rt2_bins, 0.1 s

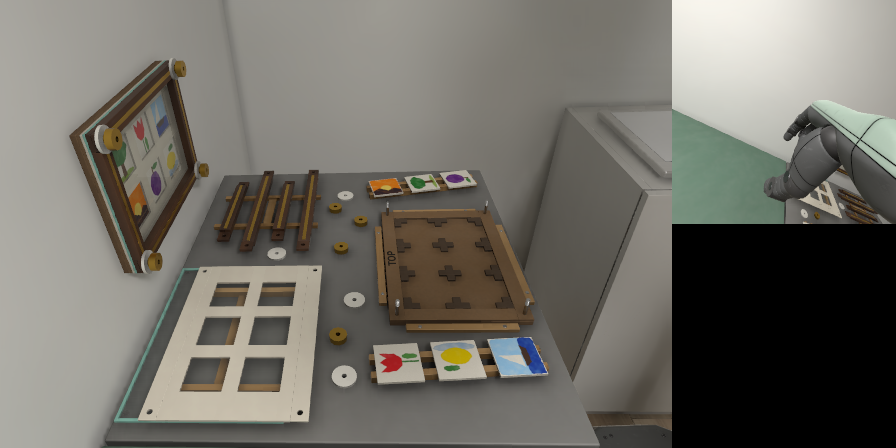R 457 257 1135, 46 17 -87, 89 -9 45, 49, tips 20 10 149, 20 104 150, 8 53 90, -13 48 80. Base. Camera 644 369 1306, 1 -81 -58, -100 1 -4

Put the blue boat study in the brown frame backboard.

0 126 110 128 130 120 117 150 128 128 128 128 129 128 128 128 128 128 128 128 128 128 128
